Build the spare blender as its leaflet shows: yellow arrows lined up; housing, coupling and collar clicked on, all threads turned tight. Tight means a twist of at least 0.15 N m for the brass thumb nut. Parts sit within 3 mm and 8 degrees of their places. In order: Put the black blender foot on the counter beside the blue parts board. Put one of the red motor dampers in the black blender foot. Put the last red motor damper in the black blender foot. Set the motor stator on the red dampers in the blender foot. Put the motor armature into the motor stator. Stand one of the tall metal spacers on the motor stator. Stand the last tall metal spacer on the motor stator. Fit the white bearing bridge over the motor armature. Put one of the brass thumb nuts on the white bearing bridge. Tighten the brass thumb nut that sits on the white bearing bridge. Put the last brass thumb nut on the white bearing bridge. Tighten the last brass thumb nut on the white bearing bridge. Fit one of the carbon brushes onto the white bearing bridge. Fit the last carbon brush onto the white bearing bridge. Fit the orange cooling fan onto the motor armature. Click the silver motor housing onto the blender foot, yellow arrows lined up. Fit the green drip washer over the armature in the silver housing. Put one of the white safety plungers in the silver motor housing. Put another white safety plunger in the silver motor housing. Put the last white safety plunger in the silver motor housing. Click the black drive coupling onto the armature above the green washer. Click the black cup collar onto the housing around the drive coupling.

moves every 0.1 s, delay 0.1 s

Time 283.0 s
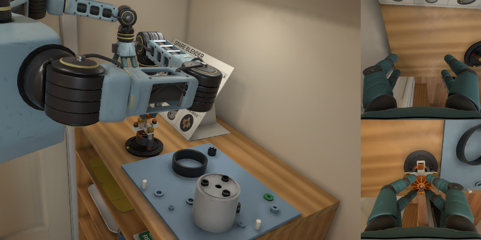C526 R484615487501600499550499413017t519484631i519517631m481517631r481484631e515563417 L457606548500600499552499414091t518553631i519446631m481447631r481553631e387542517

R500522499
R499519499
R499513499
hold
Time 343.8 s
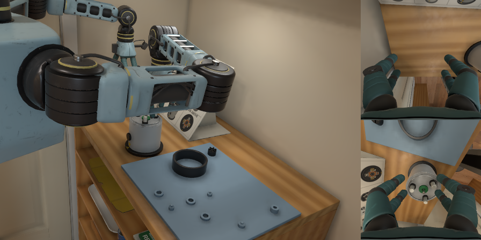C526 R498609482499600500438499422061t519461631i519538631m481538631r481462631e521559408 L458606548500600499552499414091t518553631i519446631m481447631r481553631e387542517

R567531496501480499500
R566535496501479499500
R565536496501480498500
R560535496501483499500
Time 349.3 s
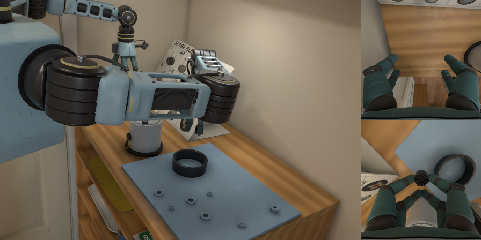C526 R521620483501600501492501400021t519483630i519520631m481506631r481496631e522563405 L458606548500600499552499414091t518553631i519446631m481447631r481553631e387542517

R435466503499467501500
R438472503499470501500
R442479503499474501500
R444486503500477501500
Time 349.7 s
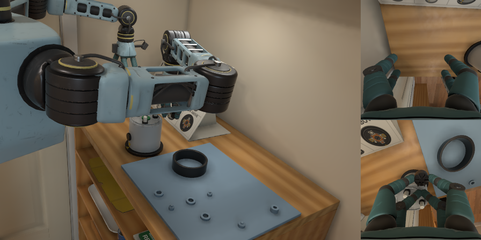C526 R498608483501600500530500405021t519483630i519520631m481506631r481496631e520558410 L458606548500600499552499414091t518553631i519446631m481447631r481553631e387542517

R445492503500480501500
R453498502500485501500
R464501501500490500500
R478502500500494500500
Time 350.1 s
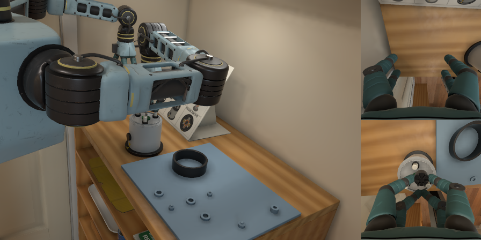C526 R483607484500600500547500412021t519483630i519520631m481506631r481496631e516558415 L457606548500600499552499414091t518553631i519446631m481447631r481553631e387542517

hold
hold
hold
hold
R500503499499500501500
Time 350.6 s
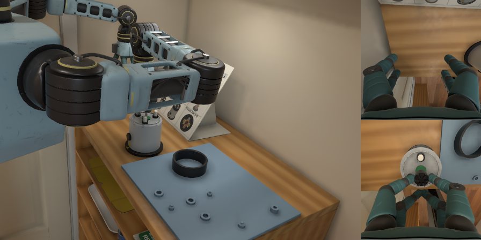C526 R480607484500600500550500413021t519483630i519520631m481506631r481496631e515558417 L458606548500600499552499414091t518553631i519446631m481447631r481553631e387542517

R500506499498500501500
R500509499497500501500
R500509499
R500510499
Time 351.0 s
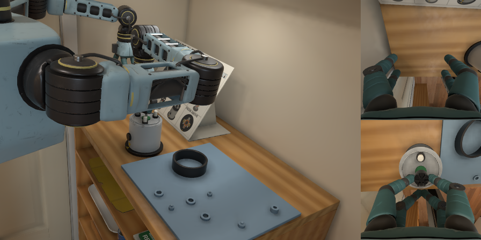C526 R480610484499600497550498413021t519483630i519520631m481506631r481496631e515559417 L458606548500600499552499414091t518553631i519446631m481447631r481553631e387542517

R500510499
hold
R500505498
hold
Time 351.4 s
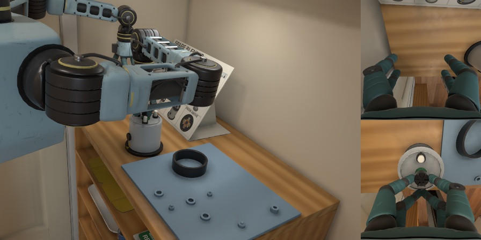C526 R480612484500600497550498413021t519483630i519520631m481506631r481496631e515560417 L457606548500600500552499414091t518553631i519446631m481447631r481553631e387542517

hold
hold
R500497499
R499491498500500500500
